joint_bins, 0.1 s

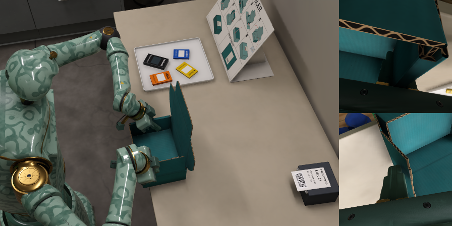R joints 99 61 -73 132 108 -92 102, 478 -185 138, 38 29 -88, -1 95 31, 0. L joints 101 26 -99 118 83 -103 130, 526 71 30, 53 2 -85, -3 100 1, 9. Torso joints 213. Base. Camera 387 -1004 1483, 11 61 -79, 98 -20 -2

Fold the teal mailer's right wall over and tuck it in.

132 112 118 121 123 114 140 56 128 128 128 128 128 128 128 1 128 128 128 128
